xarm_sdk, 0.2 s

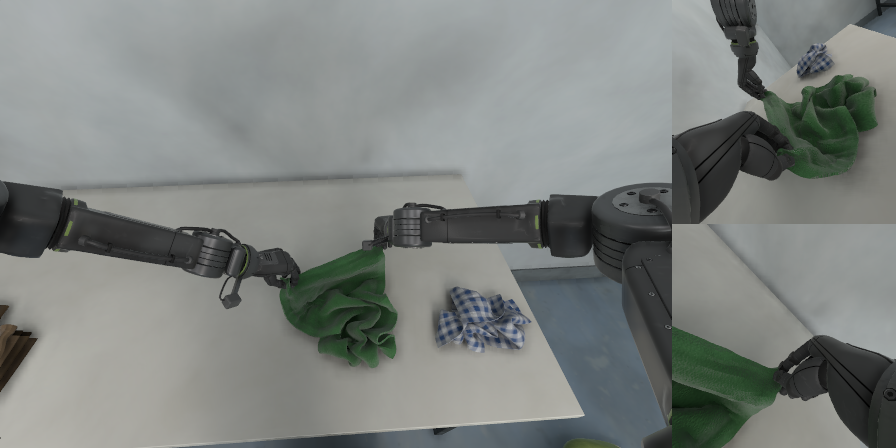R 578 -108 912, 0 1 -100, 99 14 0, 0, tips 19 45 101, 18 52 107, 4 33 100, -11 38 102, -23 40 92. L 471 109 912, 4 -10 -99, -43 90 -10, 1, tips 13 -36 103, 18 -50 105, 6 -49 106, -11 -43 102, -23 -44 92. Base. Head 0 49. Camera 134 0 1500, 66 0 -75, 0 -100 0
right.set_servo_cartesian([578.1, -107.9, 912.0, 179.9, -0.4, 98.3])
right.set_gripper_position(0)
right.move_thumb(18.9, 44.7, 100.6)
right.move_index(18.2, 52.1, 107.5)
right.move_middle(4.0, 33.4, 100.0)
right.move_ring(-10.6, 38.1, 102.3)
right.move_little(-23.1, 40.3, 92.2)
left.set_servo_cartesian([471.0, 108.8, 912.2, -174.1, -0.5, -154.7])
left.set_gripper_position(6)
left.move_thumb(12.9, -36.3, 102.7)
left.move_index(18.3, -49.8, 105.1)
left.move_middle(5.6, -49.1, 106.1)
left.move_ring(-11.0, -43.0, 101.8)
left.move_little(-23.4, -43.6, 92.0)
base.move(0.0, 0.0, 0.0)
head.move(0.0, 48.7)

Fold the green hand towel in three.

right.set_servo_cartesian([573.6, -106.2, 942.7, 179.8, -1.7, 99.6])
right.move_thumb(19.0, 72.0, 79.3)
right.move_index(15.2, 19.7, 91.8)
right.move_middle(3.9, 32.7, 99.4)
right.move_little(-23.0, 40.2, 92.2)
left.set_servo_cartesian([477.9, 115.1, 943.3, -172.3, -2.0, -153.8])
left.set_gripper_position(1)
left.move_thumb(18.9, -70.7, 78.7)
left.move_index(16.2, -26.8, 93.9)
left.move_middle(4.3, -34.5, 98.6)
left.move_ring(-10.9, -43.4, 102.0)
left.move_little(-23.3, -43.5, 92.0)
base.move(0.0, -0.1, 0.0)
